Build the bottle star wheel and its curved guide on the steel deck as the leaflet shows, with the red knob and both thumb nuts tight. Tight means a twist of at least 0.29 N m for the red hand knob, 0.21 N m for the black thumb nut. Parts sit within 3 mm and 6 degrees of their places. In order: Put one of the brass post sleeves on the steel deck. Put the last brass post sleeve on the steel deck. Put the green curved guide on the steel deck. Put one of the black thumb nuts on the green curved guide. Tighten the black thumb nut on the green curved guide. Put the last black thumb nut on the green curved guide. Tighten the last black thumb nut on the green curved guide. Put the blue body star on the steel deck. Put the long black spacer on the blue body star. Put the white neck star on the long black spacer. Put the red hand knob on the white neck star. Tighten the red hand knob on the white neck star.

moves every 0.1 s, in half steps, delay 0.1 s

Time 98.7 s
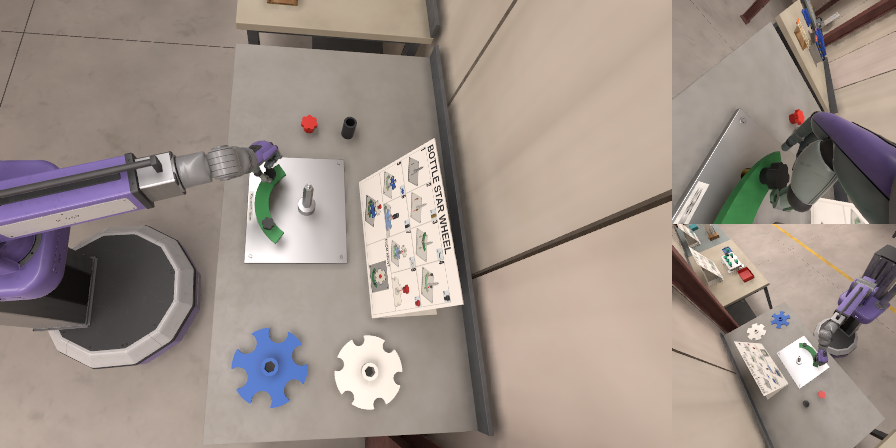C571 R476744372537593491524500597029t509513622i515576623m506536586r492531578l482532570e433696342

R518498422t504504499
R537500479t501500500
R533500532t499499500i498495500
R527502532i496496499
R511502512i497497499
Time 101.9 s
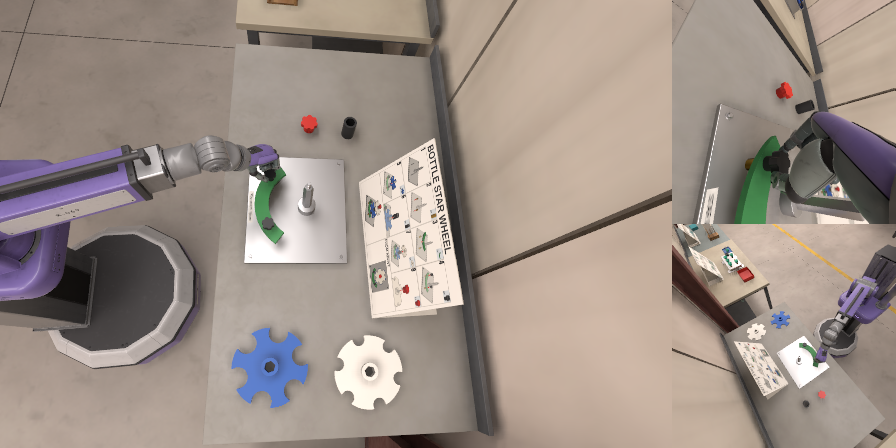C571 R479744369530593478560499580007t512527622i517567623m507532570r492528565l483531557e427696346

R500496494499512501500
R498498496499512501500
R499498499500500500500t512536482i506462485
hold
hold
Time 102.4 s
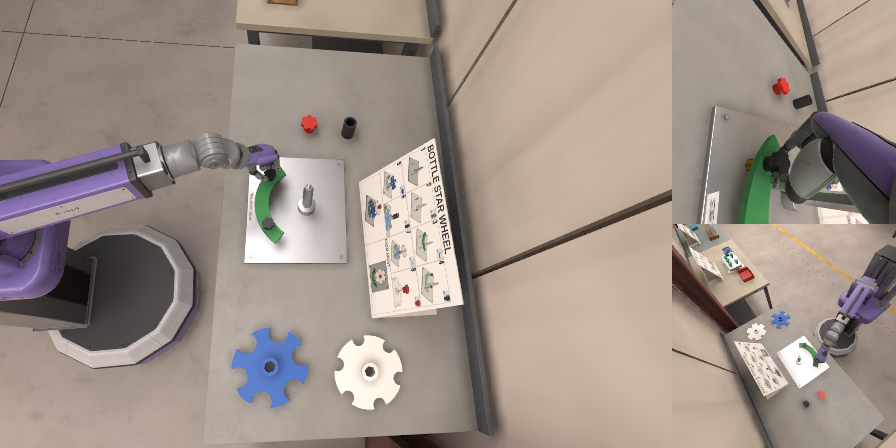C571 R479744369529593477564499577007t512527622i516567623m507532570r492529564l483531557e426696348

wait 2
Rt511532485i505468489
Rt505514496i501486497
Rt500499500i499500500r499500500
Ri499501500r499500500
Rr501500500
Rt501500500i500501500r501500500
Rt501498500i500501500
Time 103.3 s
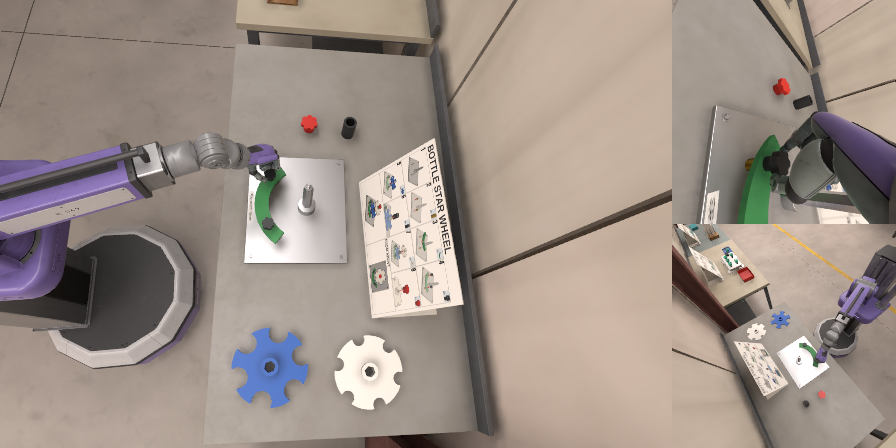C571 R479744369529593477564499577011t512525622i515570623m507532570r493529565l483531557e426696348

R500498497t501494499i500505500m500500503r499500502l500500502
Rt502492499i500509499m500500507r499501505l500499505
Rt502492500i500512500m500500509r499501505l499500509
Rt502492500i500511499m499502510l500500505
Rt502491500i500510499m499503509r500501503l500500505
Rt501490500i500509499m500503507r500501503l501500505
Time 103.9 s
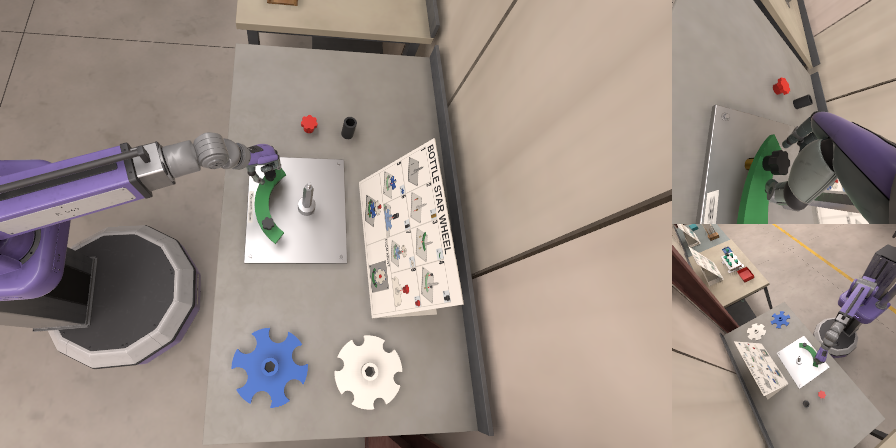C571 R479744369529593477564499577029t514514622i515583623m506533581r492530571l482531564e426696348

Ri500507499m500501503
Rt500495500i500503499m500501502r499501503
Rm500501501r499501503l500501502
R497496497t500499500i500499500
R493480496r500500502
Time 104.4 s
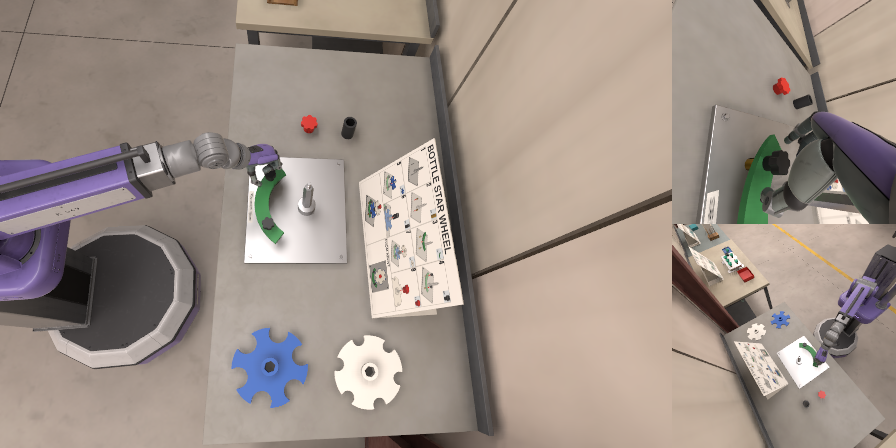C571 R479744369529593477564499577043t515505622i515590622m506536586r491531577l482531569e426696348

R488460492l500501502
R488456468504510504500
R491460438509522508500
R495470418512530511500
R496476411513534512500
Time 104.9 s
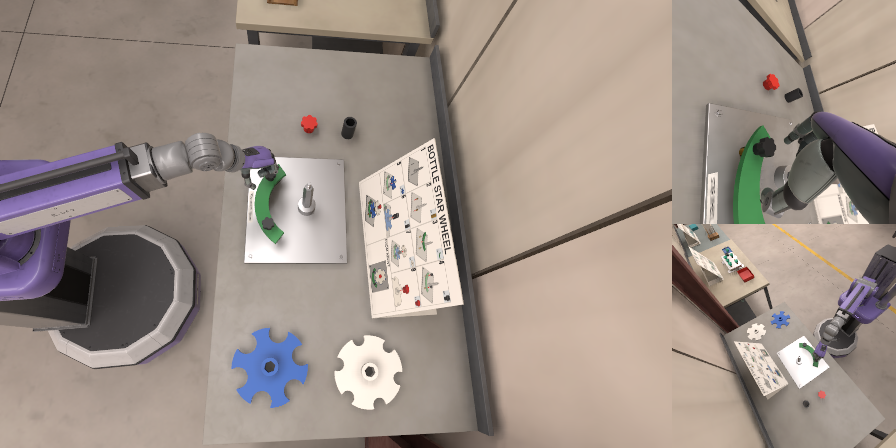C571 R477735360523595478572498570043t515505622i515590622m506536587r491531578l482532570e424689343

R499484411513534512500
R500486409513534512500
R500488409515534510500
R500490409515534508500
R500492406516536506500
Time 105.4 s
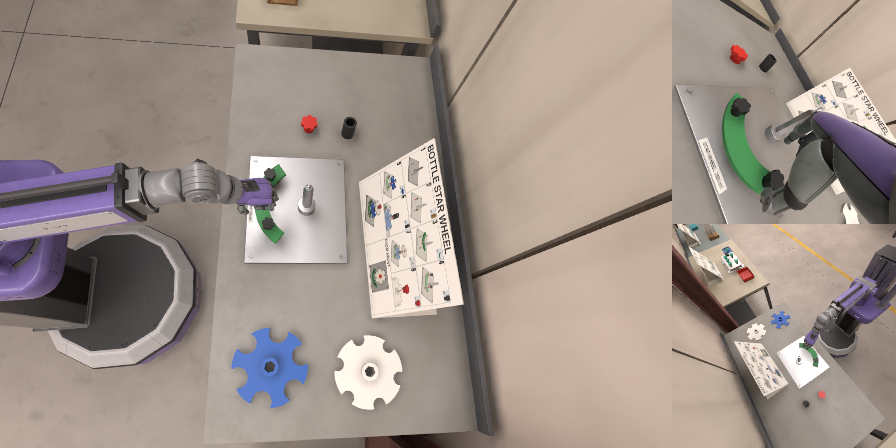C571 R476731337507599487590499544043t515505622i515590622m506536587r491531578l482532570e424685326

R502492408516536506500
R502494408516534506500
R502496408516532503500
R502498408516534503500
R500500409517534502500
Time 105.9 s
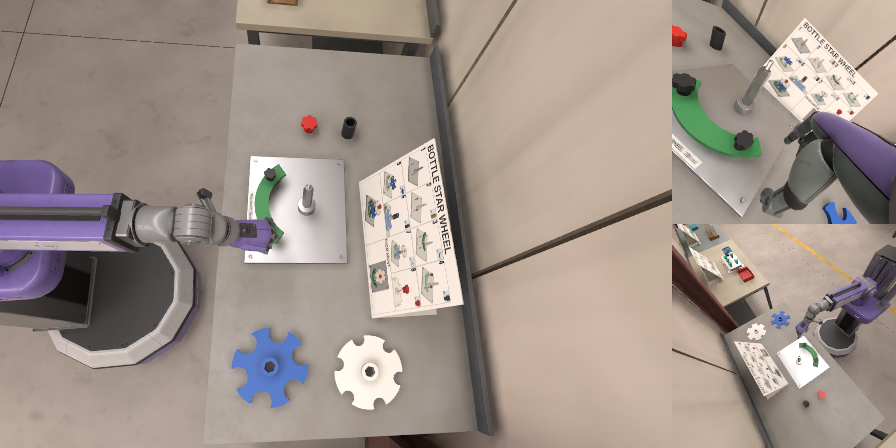C571 R477730313501600502599499513043t515505622i515590622m506536587r491531578l482532570e424684307

R499502408516534501500
R497504407517534499500
R496504411515534498500
R495506412515534498500
R493510411517532496500
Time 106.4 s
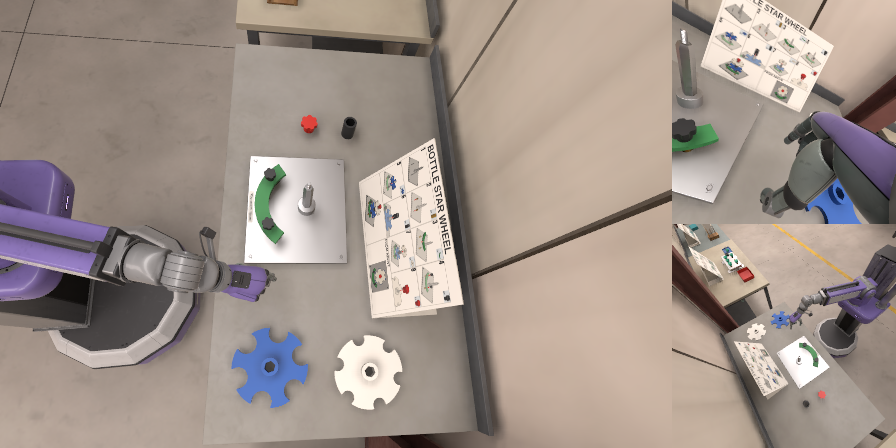C571 R476731290504598518598499482043t515505622i515590622m506536587r491531578l482532570e422685289

R495512410515534495500
R495512412514534494500
R495512412515534492500
R495516412515534492500
R496518414514534491500
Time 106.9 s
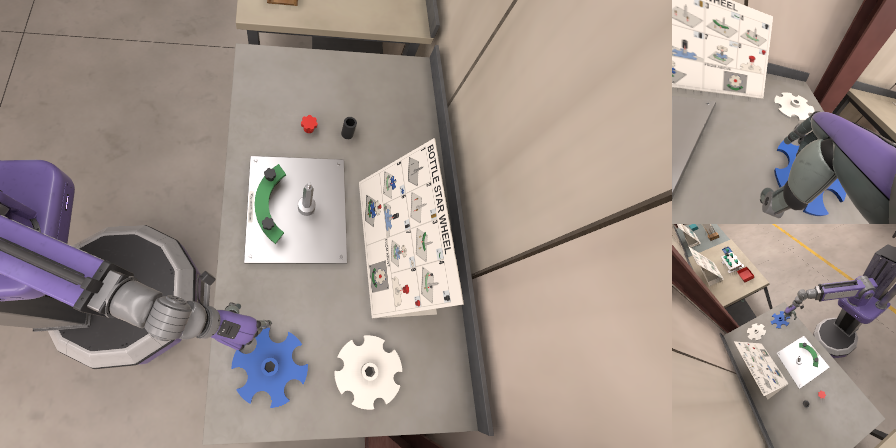C571 R476734266517594531588500452043t515505622i515590622m506536587r491531578l482532570e418690272

R496518414514534491500
R496520414512534489500
R498520415512534487500
R500522419512534487500
R503526428511532488500
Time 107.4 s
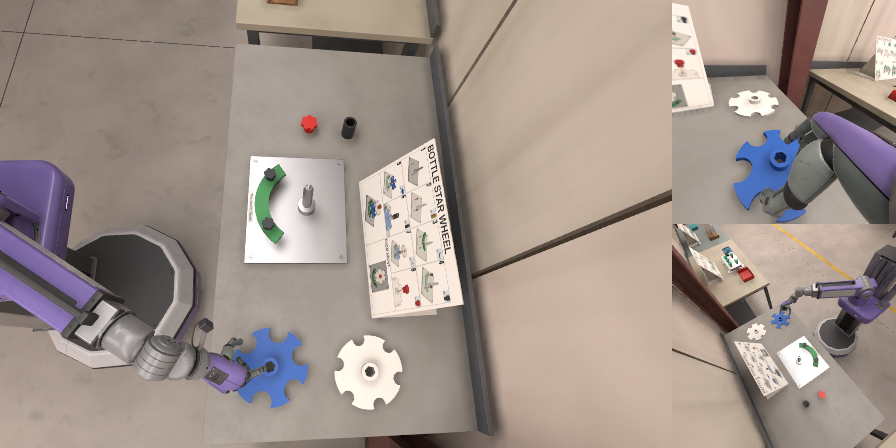C571 R476739243537586535569500428043t515505622i515590622m506536587r491531578l482532570e415697258

R506530439506528490500
R511530464504520493500
R512528489501510496500
R510518504
hold
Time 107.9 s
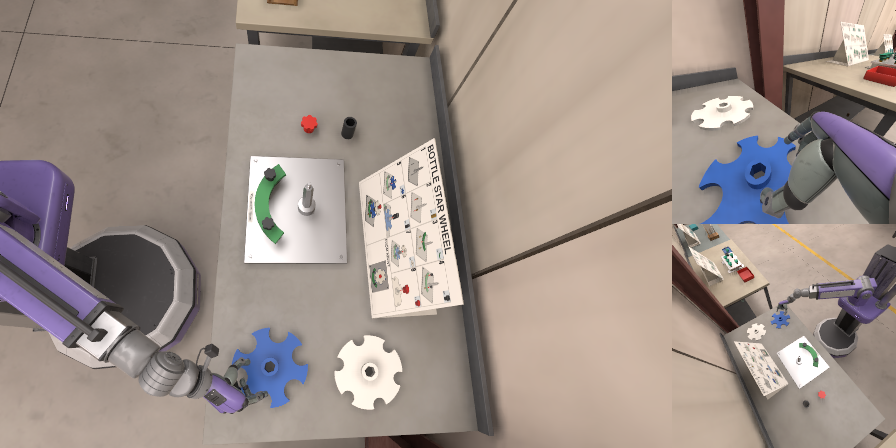C571 R479747232548581532555500417043t515505622i515590622m506536587r491531578l482532570e416706252

R500500500500502500500
hold
hold
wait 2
R500498503
hold
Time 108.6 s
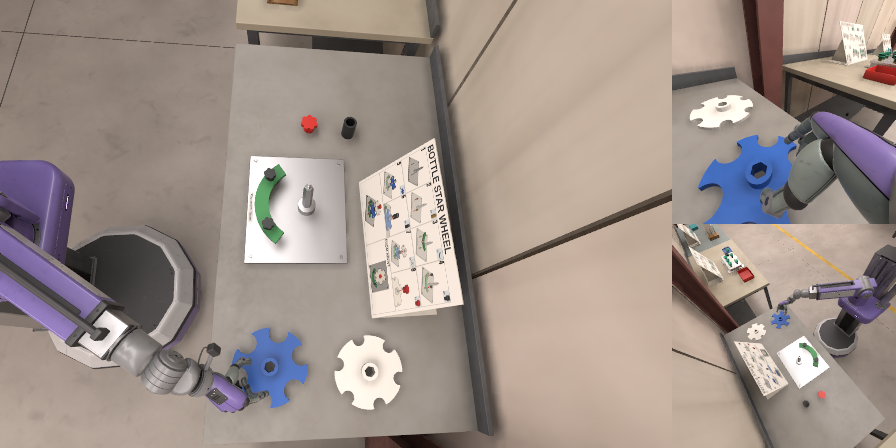C571 R479747233549581532554500416043t515505622i515590622m506536587r491531578l482532570e416707252

hold
R500500500
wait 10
R510514509
R522528514500498500500
R525536517
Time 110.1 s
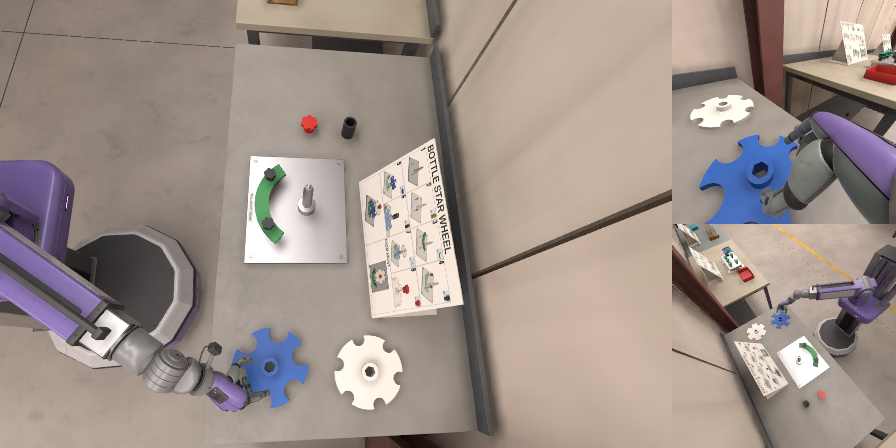C571 R480749233549581531554500416043t515505622i515590622m506536587r491531578l482532570e417708253

R524536516
R518530513
R513522509
R506510505
hold
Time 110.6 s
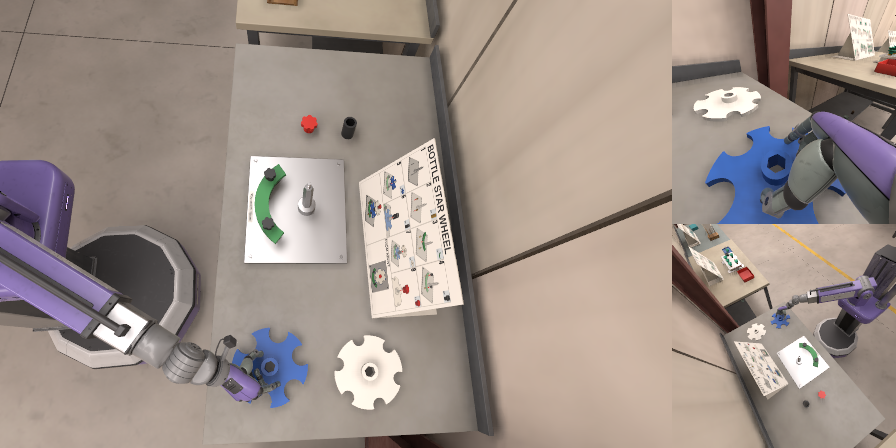C571 R486757237548581532555500417043t515505622i515590622m506536587r491531578l482532570e422715255

R500500500
hold
hold
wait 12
Ri500491501
Rt500503500i500487501
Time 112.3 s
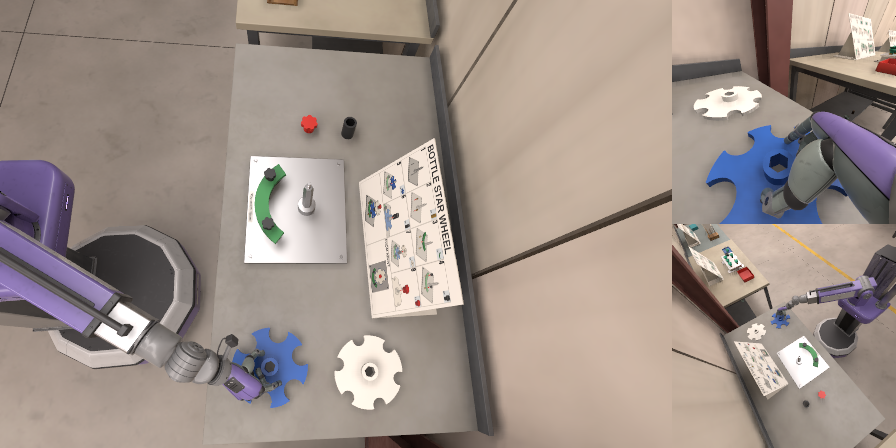C571 R486758237548582532555500417043t515505622i515590622m506536587r491531578l482532570e423715255

Rt500507500i500485501
Rt500510500i500487500
Rt500509500i500489500
Rt500507500i500495500
Rt500507500i499500500
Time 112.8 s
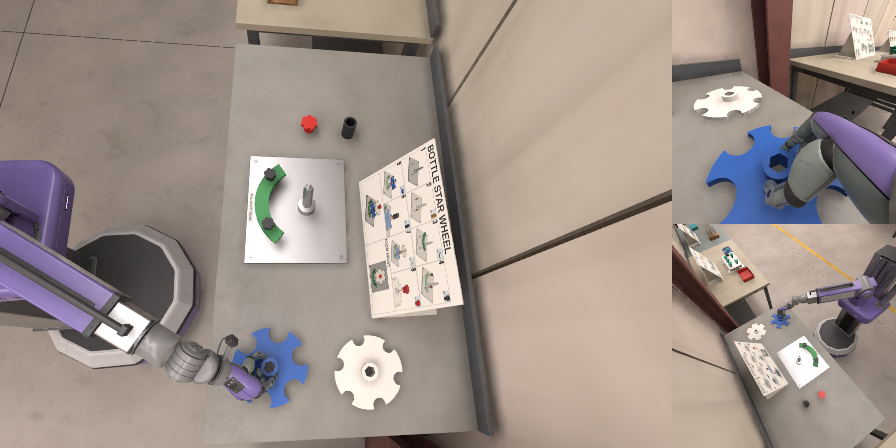C571 R486758237548582532555500417024t515514622i515571623m506536587r491531578l482532570e423715255

Rt500501499i500492499r500500499
Rt501510498i502482497m500499496r500499496l501500497
Rt502517496i504476494m500498496l502499496
Rt501514498i502484497m500498496r500499496
Rt501519496i502481496m500498496r500499496l502500496
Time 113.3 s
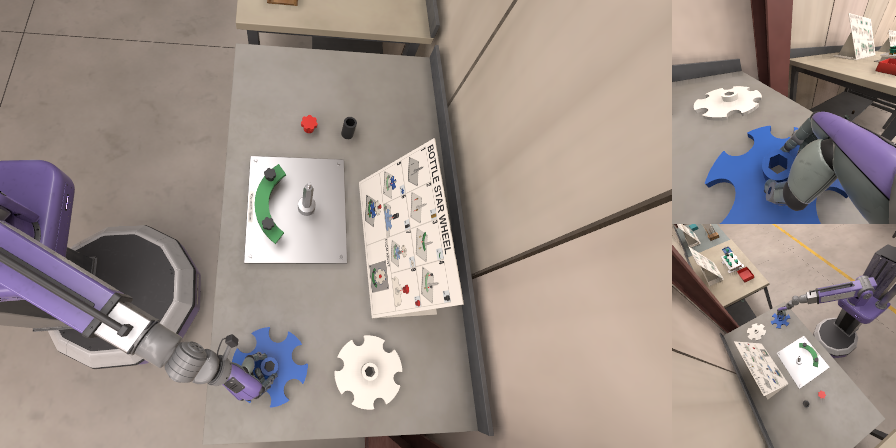C571 R486758237548582532555500417021t515515622i516567623m506535583r492531575l483531567e423715255

Rt501520496i502481496m500498496r500499496l502500496
Ri503479495m500499496r500499496
Rt501521495m500499496r500499496l501499496
R499498501i503479495m500499496r500499496l500499496
R499482504t502522495m500499496r500499496
R499460507i504477494m500499496r500499496l500500498
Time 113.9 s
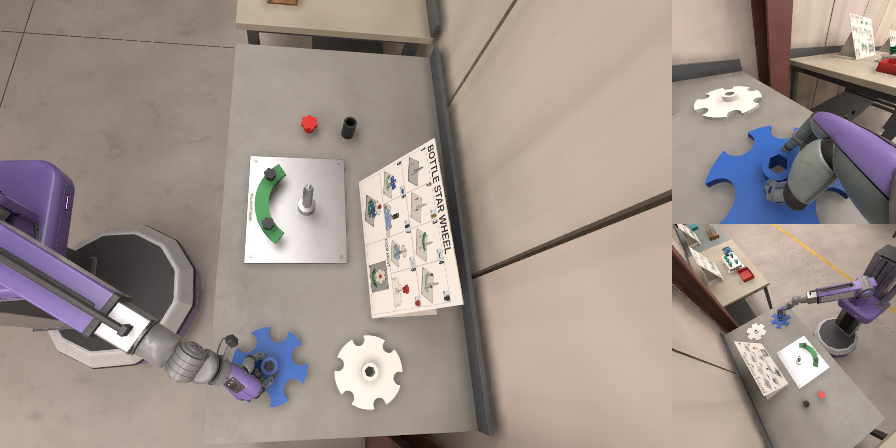C571 R486758237548582532555500417020t515515622i515568623m507533577r492529570l484530560e423715255

R503444527499502499500t502524494i504476494m500499496r500500496
R509436551499504499500t502526494i504473493m500500496r500500496l500501499
R513436573500506500500t503526493l500501499
R515442583500506500500t503525494i504474493m500501498r500500497
R516448590501506499500i504476493
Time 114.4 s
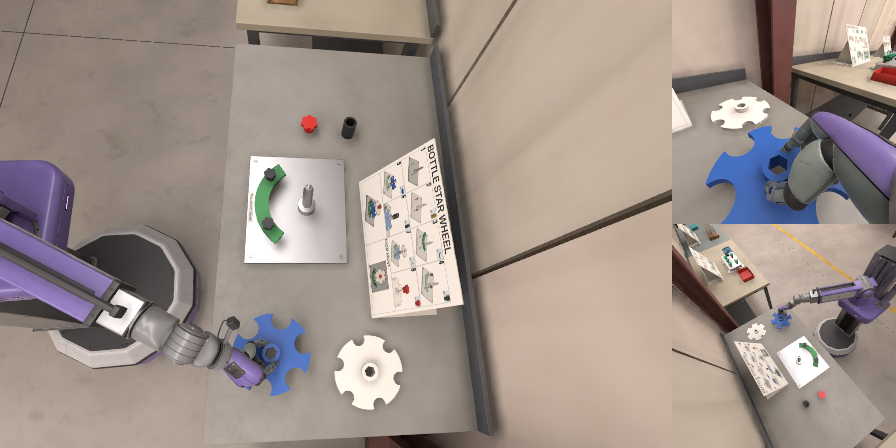C571 R488744247549582530553499415020t514514622i515567623m507532571r492528566l483531557e423704265

R517450593501506499500
R515452591500506500500
R517454593500506500500
R517454593501506499500
R515454594503506500500
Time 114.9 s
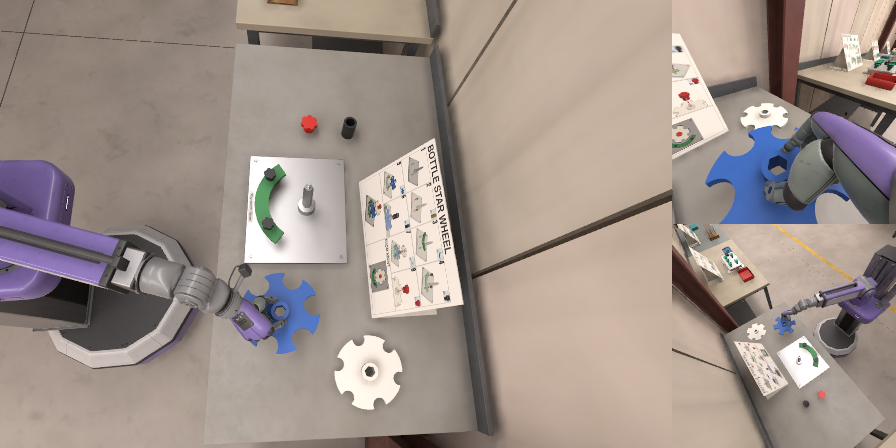C571 R493732272551582526547499412021t515514623i515566623m507533570r492528565l483531557e427694287

R517454593503506500500
R517454593500506500500
R515456591500506500500
R517454593501506499500
R518454594501506499500
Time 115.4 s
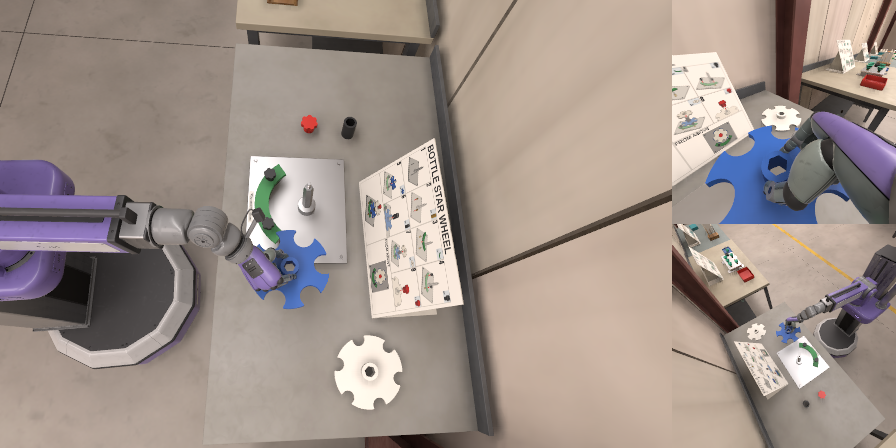C571 R497720297553582523541499409021t515514623i515566623m507533570r492528565l483531557e431684309

R517454593500506500500
R515454591500506500500
R517454593501506499500
R518458594503506500500
R517460593501506501500
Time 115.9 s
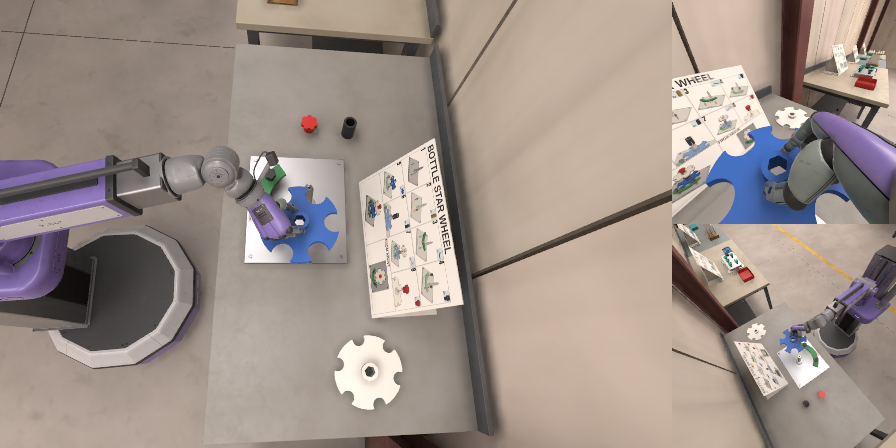C571 R502708322555581520535499406021t515514623i515566623m507533570r492528565l483531557e438675332

R517468593500506500500
R515478586501504499500
R513498570501504499500
R507522546
R503534524500502500500
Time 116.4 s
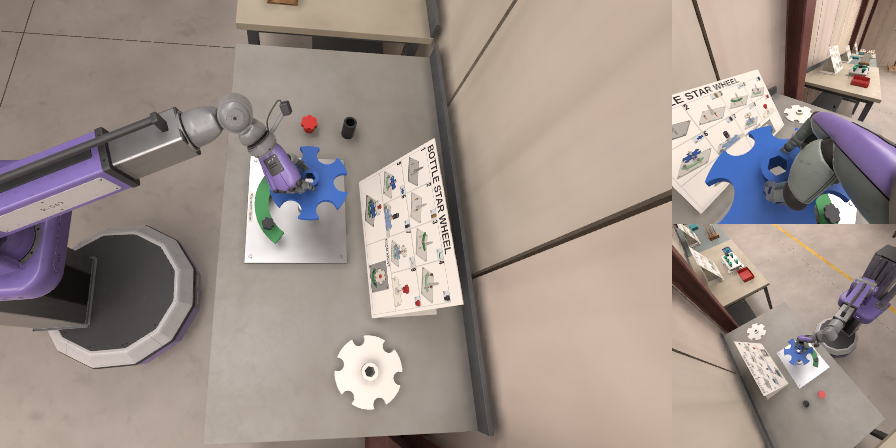C571 R506702345556581517530499404021t515514623i515566623m507533570r492528565l483531557e444669354

R499532507
R499518499
hold
hold
hold
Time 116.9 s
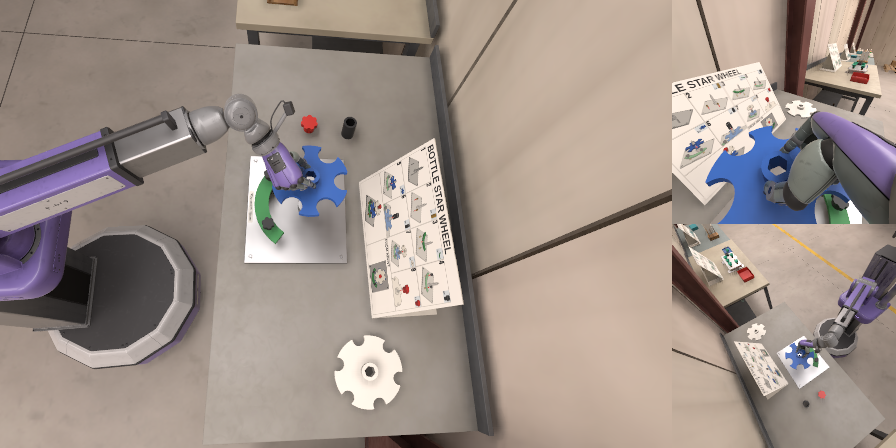C571 R507709349556581516529499404021t515514623i515566623m507533570r492528565l483531557e445675357

hold
hold
R497496495
hold
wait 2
R497508495501496501500
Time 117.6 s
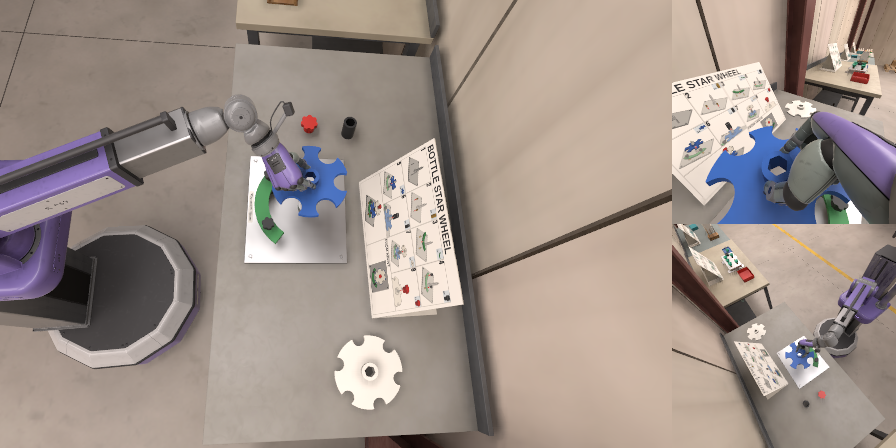C571 R507709349556581516529499404021t515514623i515566623m507533570r492528565l483531557e445675357

R495520493504494501500
R497526495504494501500
R497528497
R497528497
R499528499
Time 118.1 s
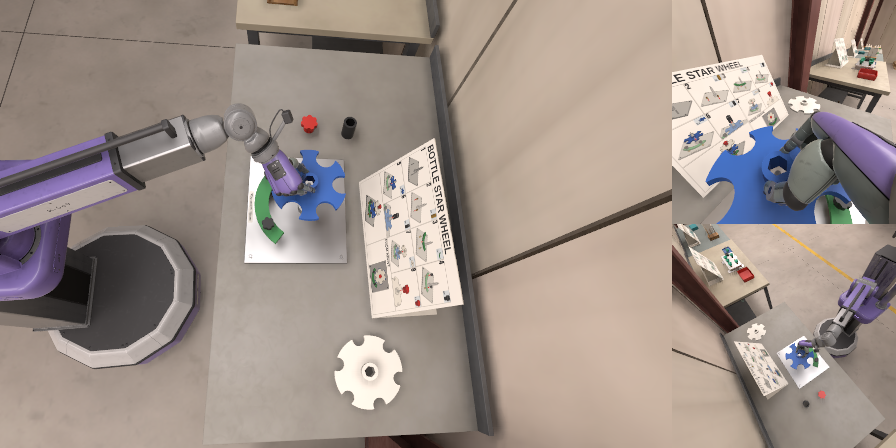C571 R507715348554582520532501405021t515514623i515566623m507533570r492528565l483531557e444679354

R499532499
R497540497
R496550499
R497560497
R499566499
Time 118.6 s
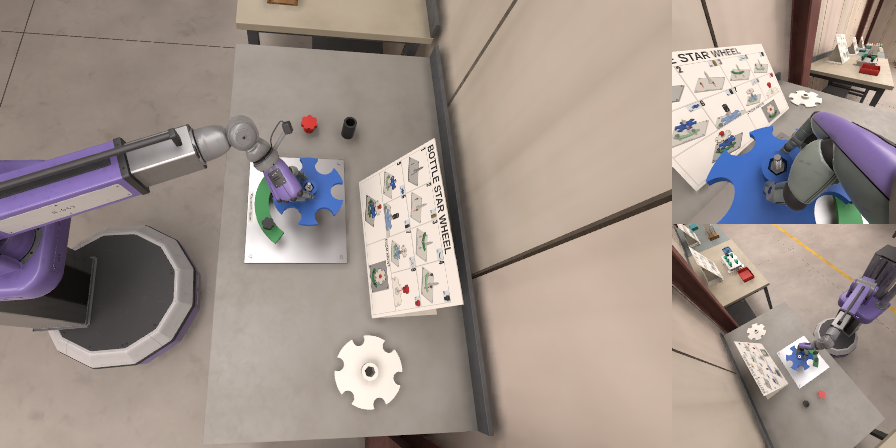C571 R507726348554582520532501405021t515514623i515566623m507533570r492528565l483531557e444689354

R497568497
R497560497
R497550497
R499536499
R497524497
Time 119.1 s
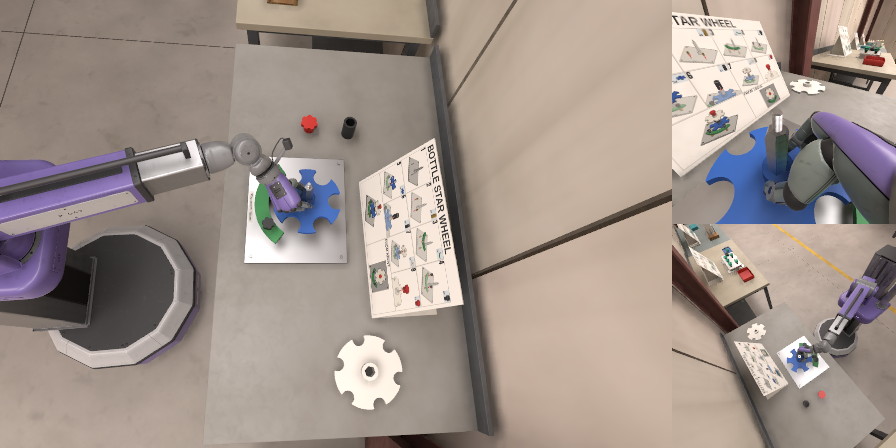C571 R507743348555581520532501405021t515514623i515566623m507533570r492528565l483531557e444703354

R497510497
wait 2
Rt501514498i501488498
Rt499500500i499500500r500500501
Rt500499500i500501500r500500501
Rr500500499
Rt500500499i500501500r500500499
Rt500499500
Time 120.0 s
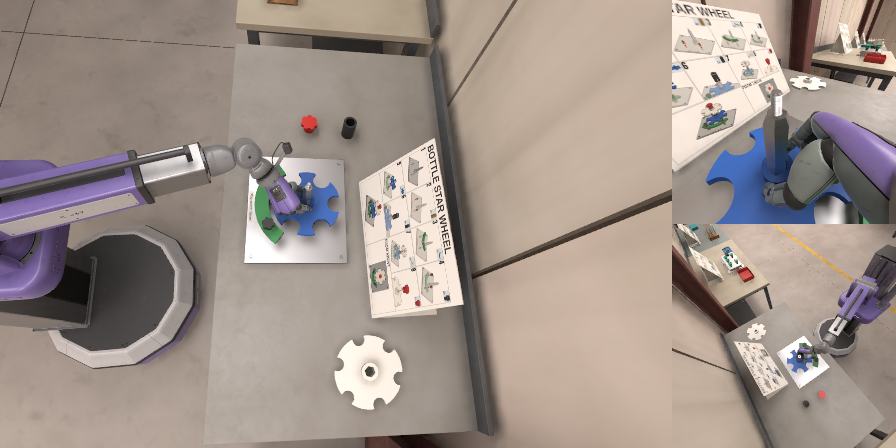C571 R507747348554582520532501405024t515511623i515568623m507533570r492528565l483531557e444706354

Rt500496499i500505500m500500501r500500501
R499498499t500494500i500513500m500502505r500500503l500500502
Rt500493499i500516500m500501510r499502506l500500509
Rt500493500i500515500m500500509r499502508l499500506
Rt500494500i500511499m500502509r499501506l499501509
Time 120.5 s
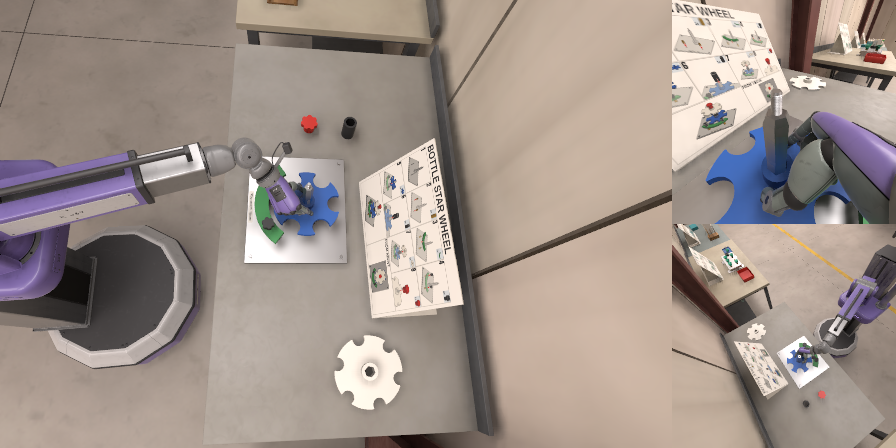C571 R507747348554582520532501405038t515504622i515582623m507534577r492529570l483531562e444706354

Rt500497500i500506499m499502507r500500505
R493488496t500499500r500501503l500501502
R481470491t500502500m500501503r500501502l500501502
R464452489500498500500t500503500r500501502l500501502
R450438493t500503500m500501501l500501504
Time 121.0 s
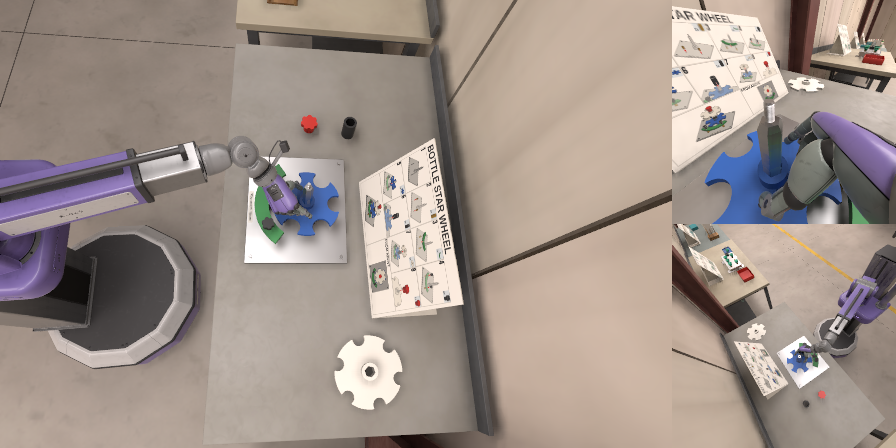C571 R504743347554582520533501405046t515501622i515590622m506536586r491531577l482532568e442704354

R437440505500492500500t500503500
R428454527500482500500l500500501
R433472551499476501500l500500501
R452488572499476501500
R485500583500476500500
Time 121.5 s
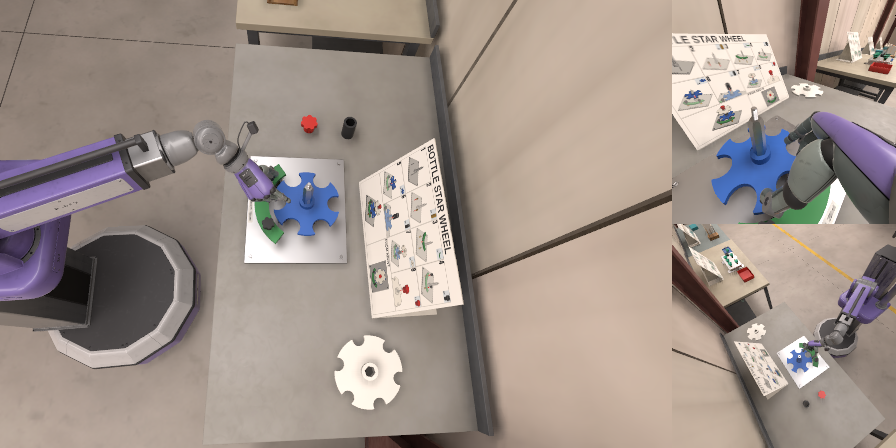C571 R487732355551582526545501411044t515505622i515590622m506536587r491531578l482532570e425694353

R523502585500474500500
R553502582500474503500
R568502574500474503500
R575500569500474500500
R579498565501474499500
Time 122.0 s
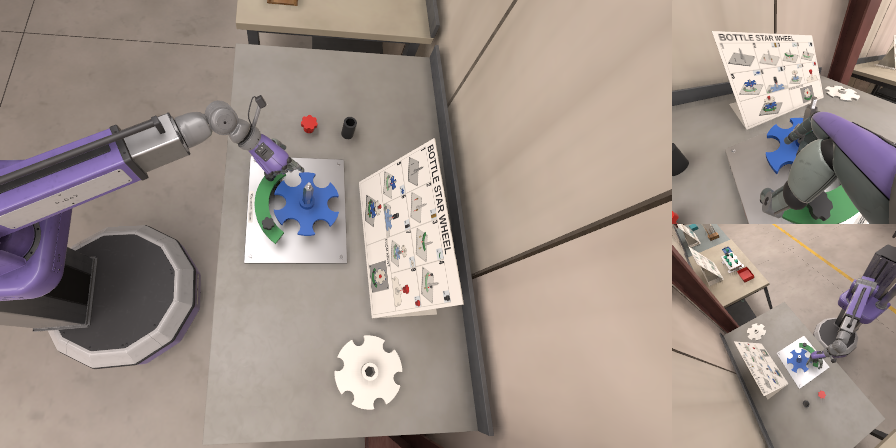C571 R497733377542583536564501423044t515505622i515590622m506536587r492531578l482532571e432694365

R581500562500474500500
R584500559500474500500
R584502559500474500500
R581502559501474499500
R578504556501476499500
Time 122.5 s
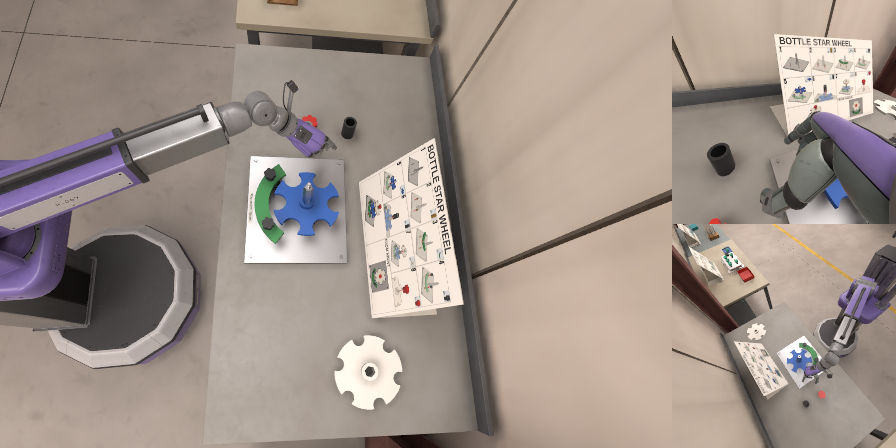C571 R518733395532584544580500440044t515505622i515590622m506536587r492531578l482532571e453694374

R575506554500478500500
R565510550500480500500
R551514542501482499500
R534518531501488499500
R521520519501494499500
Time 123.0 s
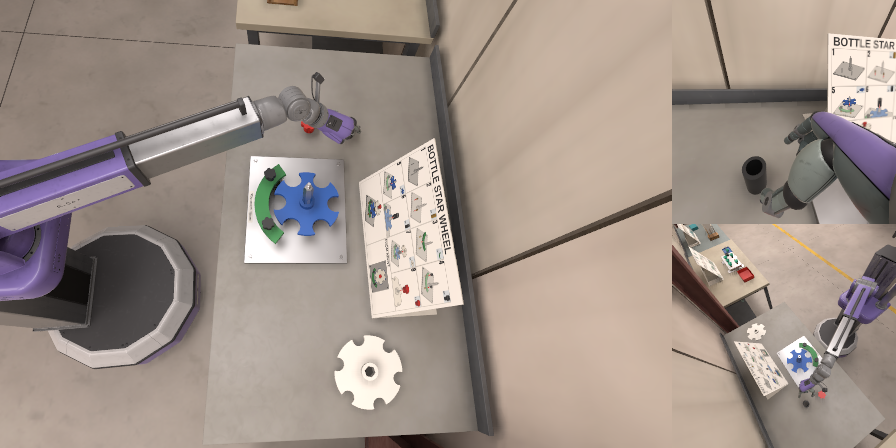C571 R535737409523584549590500456044t515505622i515590622m506536587r492531578l482532571e473696382

R511516512
hold
hold
hold
hold
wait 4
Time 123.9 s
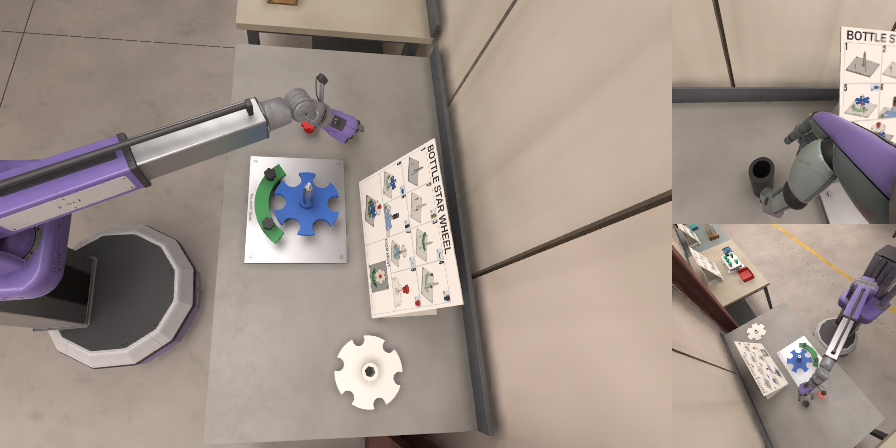C571 R537740411523584550591500458044t515505622i515590622m506536587r492531578l482532571e476699384

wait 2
R502514507500498500500
R507530517
R510536522
R508534521499500499500
R507528517
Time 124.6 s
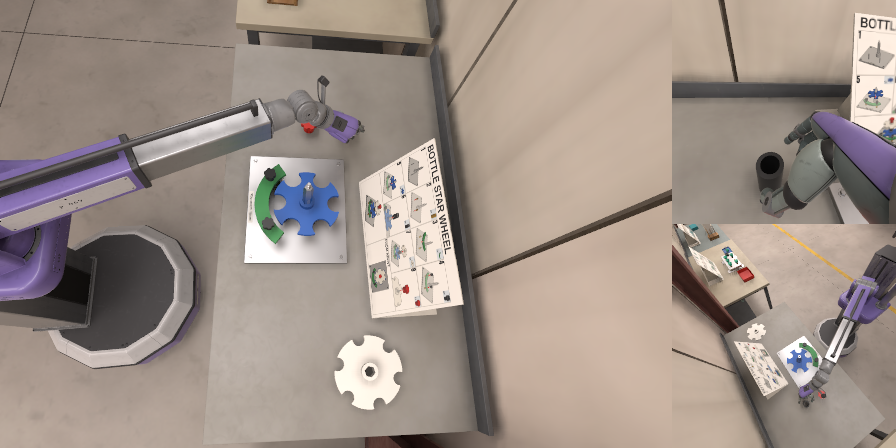C571 R539746415523584550591500459044t515505622i515590622m506536587r492531578l482532571e478704387

R506518511
R502508504
hold
hold
hold
hold
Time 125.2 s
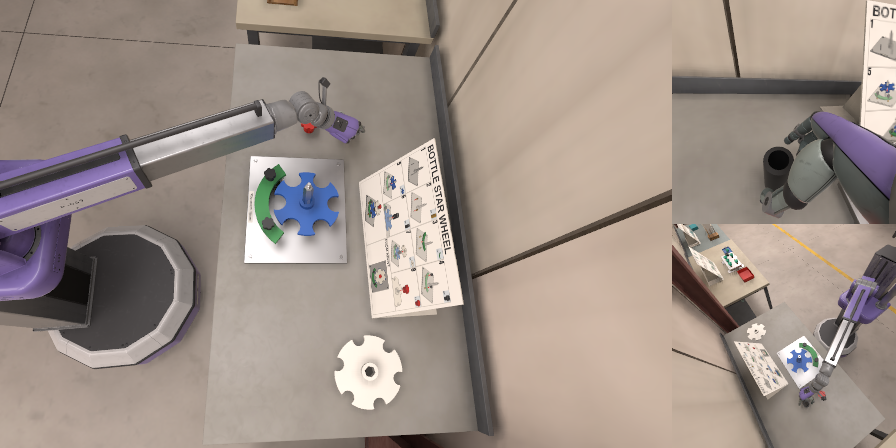C571 R540750418523584549591499459044t515505622i515590622m506536587r492531578l482532571e480708390

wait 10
Rt500502500i500488501
Rt500506500i500484501
Rt500509500i500483501
Rt500510500i500486500
Ri500494500
Rt500506500i500495500
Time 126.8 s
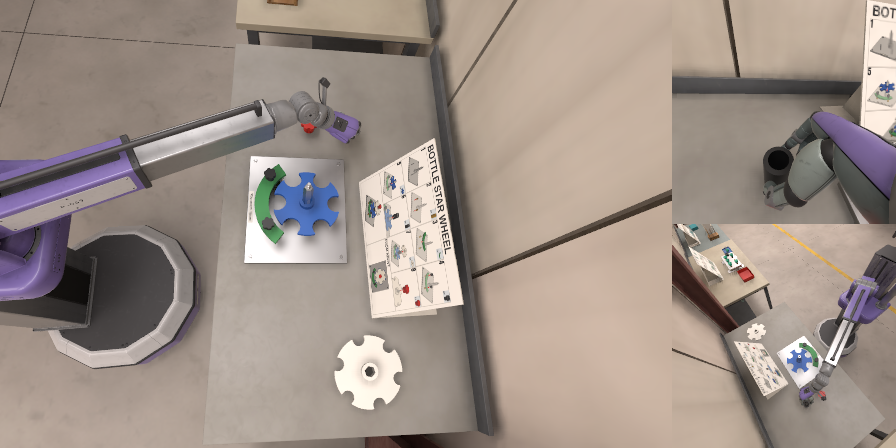C571 R540750418523584549591499459024t515514622i515570623m506536587r492531578l482532571e480708390

Rt500497500i500496500
Rt501500500i501490499m500499499r500500498l501500499
Rt501506499i502486498m500498496r500499496l501499496
Rt501513498i502487498l502499496
Rt500514497i501490498m500498496r500499496l502499496
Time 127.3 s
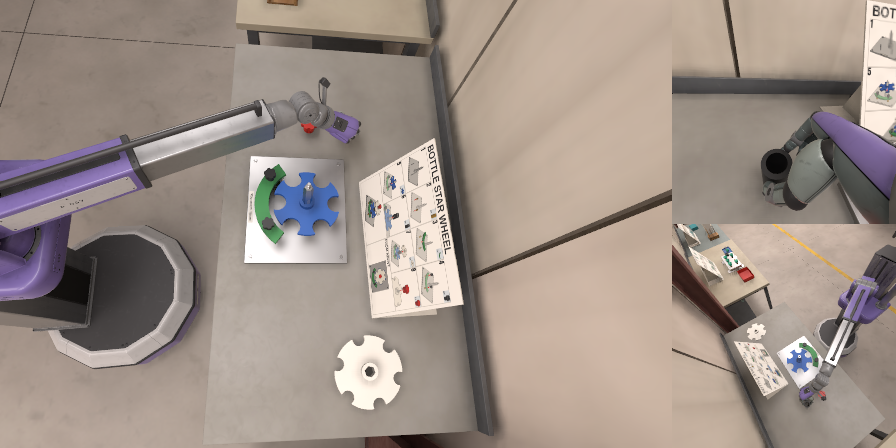C571 R540750418523584549591499459022t516513623i516564623m506535584r492531576l482532568e480708390

Rt501519496i502486497m501498496r500499496l502500496
Rt500516497m501498496r500499496l501499496
Ri502485496m500499496r500499496l501499496
Rm500499496r500499496l501499496
R498484496m500499496r500499496
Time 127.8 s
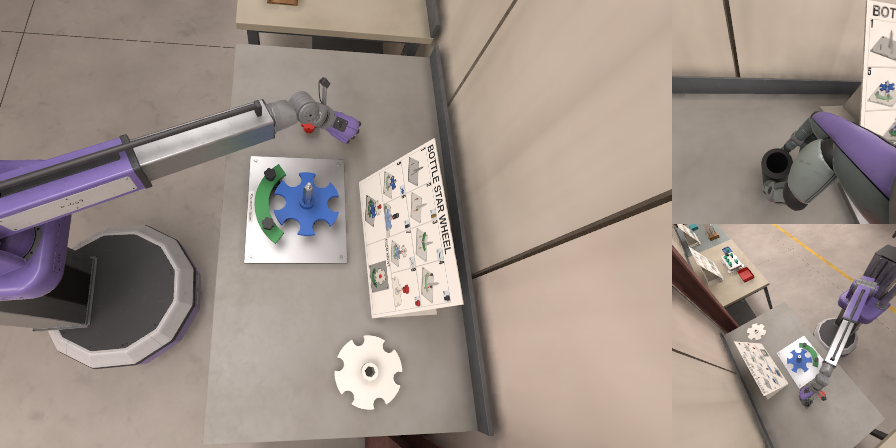C571 R540750418523584549591500459020t515514622i516565623m507533579r492529571l484530562e480708390

R497464495m500499496r500499496l500500497
R492442485m500499496r500499496
R485428468500502500500
R477424450501506501500t502515497m500500497r500500497l500501499
R471424439501506501500
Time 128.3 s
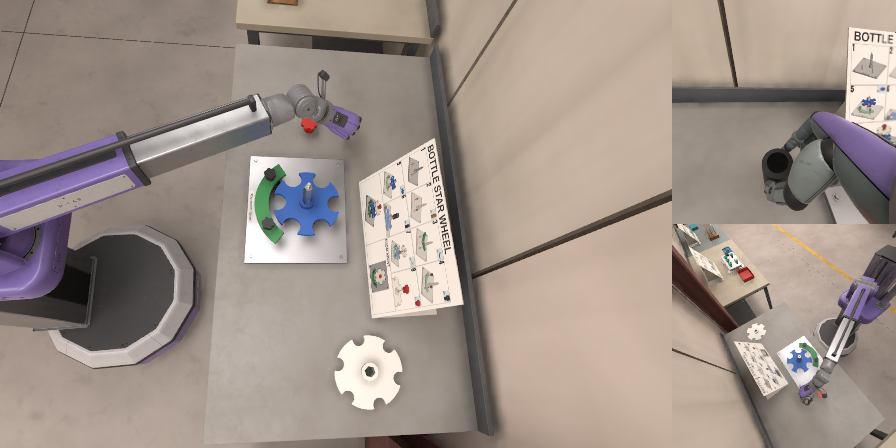C571 R538738413523584549591500458019t514514622i515565622m507532573r492528567l483530558e478699387

R466424433500506500500
R466428430500506500500m500501498r500501498
R466430427500506500500
R465436426500506500500
R463438424499506501500
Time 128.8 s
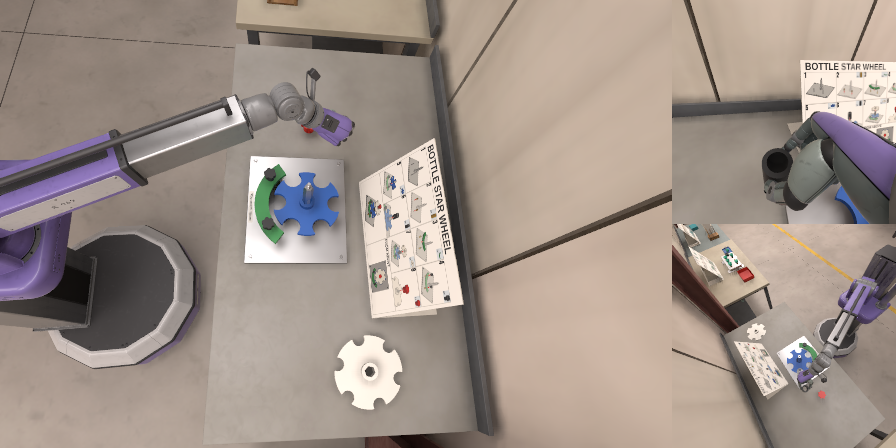C571 R530719395526584548588500452019t515515622i515565623m507533570r492529565l483531557e469683373

R464440420500506500500
R461446417501508501500
R461450414
R460454416500506500500
R458460412499508501500
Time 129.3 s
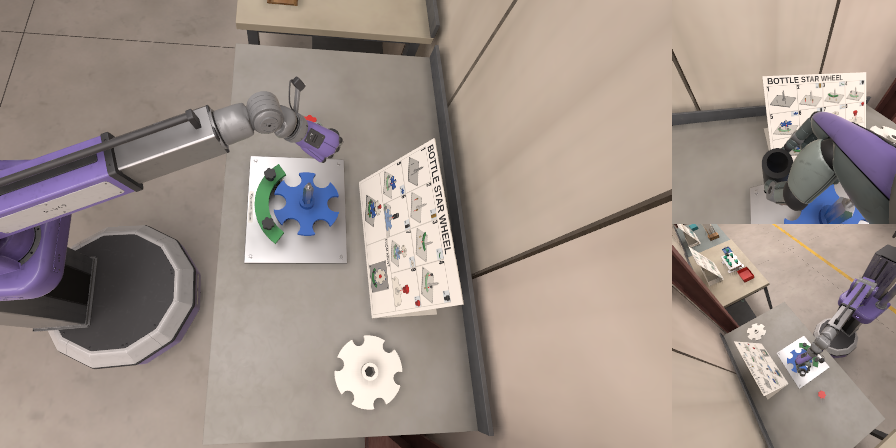C571 R520705374528584547585501447019t515515622i515565623m507533570r492529565l483531557e458671356

R460466413499506501500
R463472419500506500500
R466480427500506500500
R471492437
R477504453500502500500
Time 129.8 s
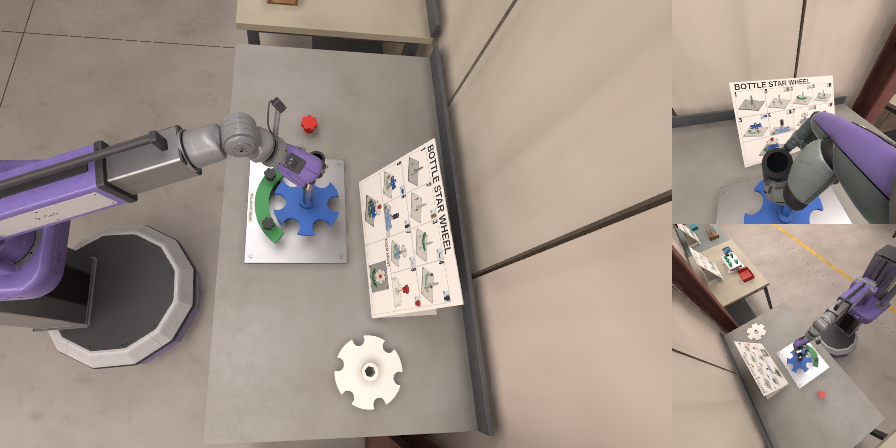C571 R510698353531584545582501443019t515515622i515565623m507533570r492529565l483531557e447665339

R489518474500502500500
R495518490
R497508497
hold
R499498499
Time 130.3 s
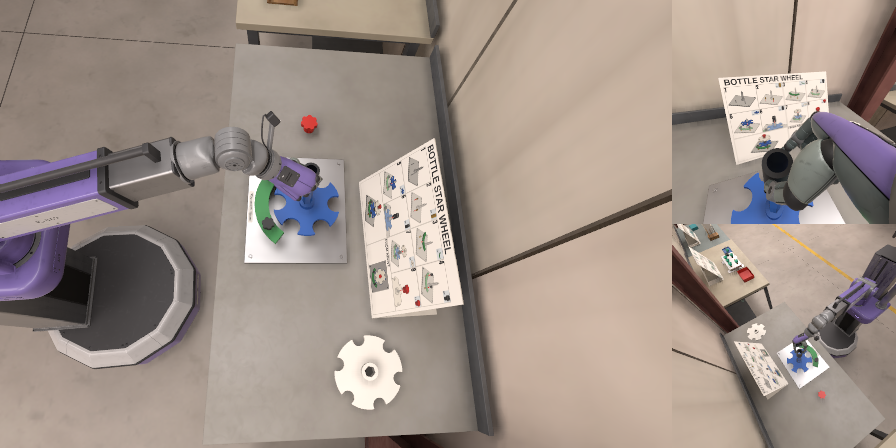C571 R508702348531584545581501442019t515515622i515565623m507533570r492529565l483531557e444667334

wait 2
R499510499
R497524500503500500500
R497530500
R497528497
R497528497
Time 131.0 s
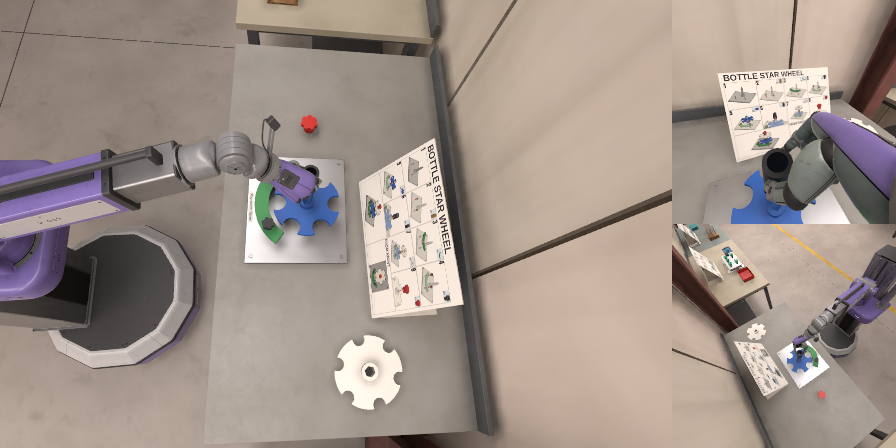C571 R508706348531583546581502442019t515515622i515565623m507533570r492529565l483531557e444671334

R499532499
R499536499
R499542499
R497552497
R497560497
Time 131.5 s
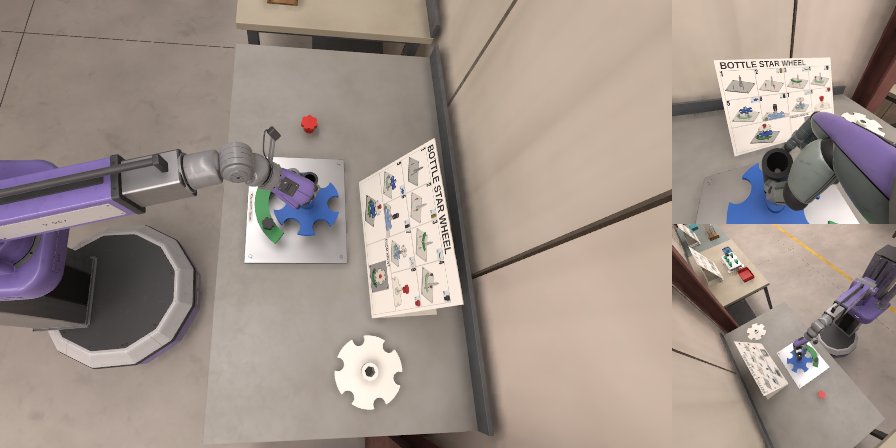C571 R508716348531583546581502442019t515515622i515565623m507533570r492529565l483531557e444680334

R498560496
R500552497
R499540499
R497526497
R497512497
